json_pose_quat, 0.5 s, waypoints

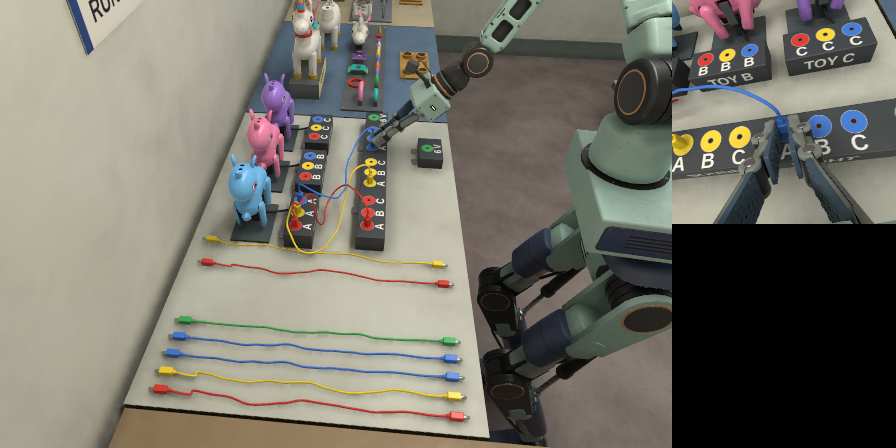R 498 -204 73, 69 15 -71, 21 -98 0, 11. Base. Camera 419 800 749, 13 -70 -70, -98 -19 1
{"arm": {"position": [0.498, -0.204, 0.073], "rotation": [0.042, -0.918, -0.099, -0.381], "gripper": 0.011}, "base": [0.000, 0.000, 0.000]}

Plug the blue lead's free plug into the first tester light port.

{"arm": {"position": [0.498, -0.205, 0.051], "rotation": [0.042, -0.920, -0.098, -0.378], "gripper": 0.000}}
